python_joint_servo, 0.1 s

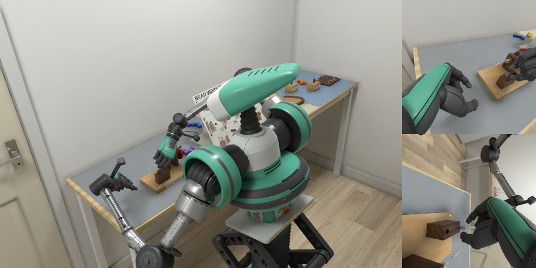R joints 122 20 -124 94 -9 34 49, 475 113 900, 37 48 -80, -76 65 4, 11, tips 15 29 125, 15 65 126, 6 43 74, -10 41 66, -21 39 60. L joints 10 45 15 114 85 -75 16, 471 259 894, -12 -66 -75, -98 18 1, 16, tips 15 -25 124, 15 -69 126, 6 -43 74, -10 -40 66, -21 -39 59. Torso joints 193. Base. Camera -590 819 1773, 65 -58 -50, -69 -72 -6
right.servo_j([2.138, 0.343, -2.160, 1.649, -0.163, 0.595, 0.856])
right.gripper.move(0.011)
right.move_thumb(0.015, 0.029, 0.125)
right.move_index(0.015, 0.065, 0.126)
right.move_middle(0.006, 0.043, 0.074)
right.move_ring(-0.010, 0.041, 0.066)
right.move_little(-0.021, 0.039, 0.060)
left.servo_j([0.175, 0.787, 0.256, 1.982, 1.487, -1.310, 0.274])
left.gripper.move(0.016)
left.move_thumb(0.015, -0.025, 0.124)
left.move_index(0.015, -0.069, 0.126)
left.move_middle(0.006, -0.043, 0.074)
left.move_ring(-0.010, -0.040, 0.066)
left.move_little(-0.021, -0.039, 0.059)
torso.move(0.193)
base.move(0.000, 0.000, 0.000)

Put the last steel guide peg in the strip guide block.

right.servo_j([2.236, 0.406, -2.151, 1.725, -0.152, 0.628, 0.906])
right.gripper.move(0.010)
right.move_ring(-0.010, 0.040, 0.065)
right.move_little(-0.021, 0.039, 0.059)
left.move_thumb(0.016, -0.025, 0.124)
left.move_middle(0.006, -0.044, 0.075)
left.move_ring(-0.010, -0.041, 0.065)
